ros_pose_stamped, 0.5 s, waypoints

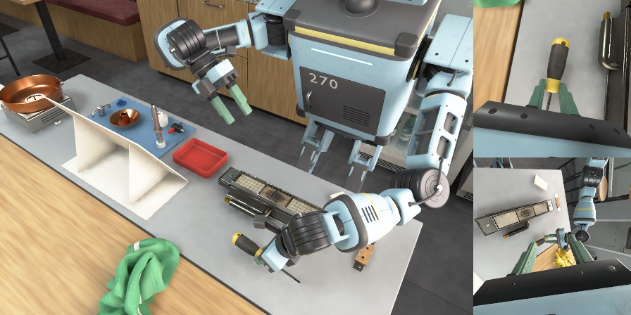R 460 -126 333, 0 68 -73, 1 73 68, 61. L 597 46 48, -3 -50 -86, -100 5 0, 27. Base. Camera 1013 268 802, -60 -44 -67, -58 82 -1
right_pose: {position: {x: 0.4599, y: -0.1264, z: 0.3329}, orientation: {x: -0.005, y: -0.931, z: -0.366, w: 0.002}}
right_gripper: {position: 0.0611}
left_pose: {position: {x: 0.5966, y: 0.0458, z: 0.0478}, orientation: {x: 0.664, y: -0.700, z: 0.179, w: 0.190}}
left_gripper: {position: 0.0265}
base: {forward: 0.0000, left: 0.0000, turn_left: 0.000}

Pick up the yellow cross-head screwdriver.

right_pose: {position: {x: 0.4593, y: -0.1112, z: 0.3191}, orientation: {x: -0.005, y: -0.931, z: -0.366, w: 0.002}}
left_pose: {position: {x: 0.5148, y: 0.0225, z: 0.1690}, orientation: {x: 0.614, y: -0.629, z: 0.333, w: 0.341}}
left_gripper: {position: 0.0000}
base: {forward: -0.0001, left: 0.0000, turn_left: 0.000}
